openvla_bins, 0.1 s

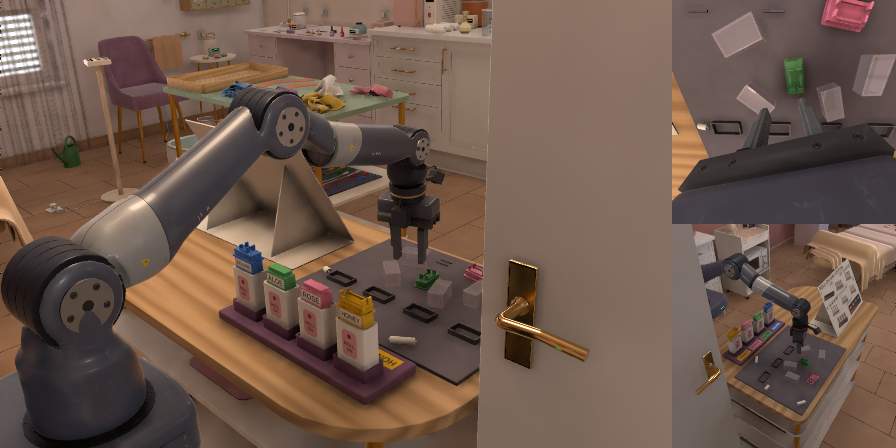R 144 60 1337, 7 91 42, 87 15 -47, 41. Base. Camera 647, -5 -92 -38

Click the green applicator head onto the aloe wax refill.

137 131 132 129 136 131 95 128 128 128
